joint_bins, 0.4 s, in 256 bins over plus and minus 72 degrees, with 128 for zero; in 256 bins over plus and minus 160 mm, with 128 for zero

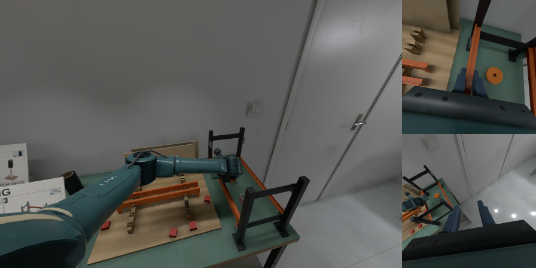R joints 67 80 -18 127 -91 90 32, 406 -327 449, 75 14 -65, 21 -98 2, 40. L joints 72 21 -89 80 -146 87 99, 608 154 93, 52 37 -77, 59 -81 0, 15. Torso joints 474. Base. Head 23 27. Camera 113 36 572, 82 35 -45, 39 -92 0

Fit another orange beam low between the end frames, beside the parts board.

128 128 128 128 128 128 128 92 126 127 127 126 127 126 129 0 128 128 128 128 128 128
